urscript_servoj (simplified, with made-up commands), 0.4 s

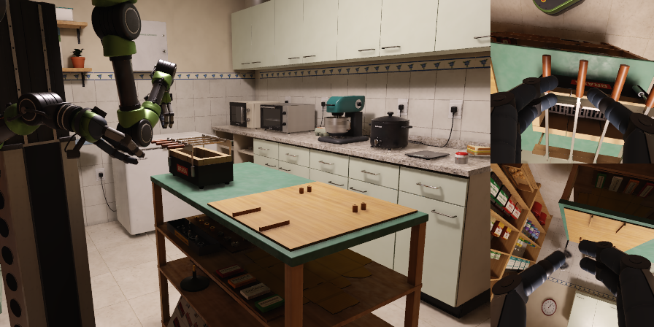R joints -11 -29 141 1 -35 -133, 438 -83 288, 53 59 -60, -84 41 -34, 15, tips 0 -17 145, 12 16 146, -12 16 147. L joints 102 2 136 -27 -112 -146, -27 546 282, 9 -4 -99, -88 46 -10, 34, tips 0 26 146, 12 -25 147, -12 -25 147. Torso joints 792. Base. Camera 1097 -708 440, -49 85 -20, 87 50 -2
right: servoj([-0.1897, -0.5100, 2.4559, 0.0138, -0.6163, -2.3162])
right: rq_move(224)
right: set_thumb([0.000, -0.017, 0.145])
right: set_index([0.012, 0.016, 0.146])
right: set_middle([-0.012, 0.016, 0.147])
left: servoj([1.7877, 0.0371, 2.3774, -0.4747, -1.9534, -2.5509])
left: rq_move(187)
left: set_thumb([0.000, 0.026, 0.146])
left: set_index([0.012, -0.025, 0.147])
left: set_middle([-0.012, -0.025, 0.147])
set_torso([0.792])
set_base([0.000, 0.000, 0.0000])

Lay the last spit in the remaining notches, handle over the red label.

right: servoj([-0.1869, -0.5099, 2.4555, 0.0198, -0.6164, -2.3206])
right: rq_move(223)
right: set_index([0.012, 0.015, 0.146])
left: servoj([1.7873, 0.0259, 2.3934, -0.4763, -1.9657, -2.5565])
left: set_index([0.012, -0.025, 0.146])
set_base([0.000, 0.000, -0.0002])
